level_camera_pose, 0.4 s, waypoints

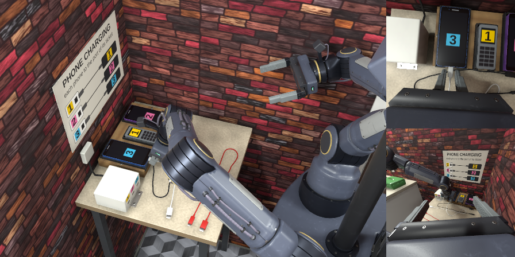R 213 815 928, -96 25 -9, -11 -7 99, 110. L -118 1096 890, -35 93 11, 31 0 95, 20. Camera 1997, 0 73 68, 100 0 0
R553704482404525491489493599110 L471774472465593511531500595020

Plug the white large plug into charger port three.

L474767467464593506515500599020
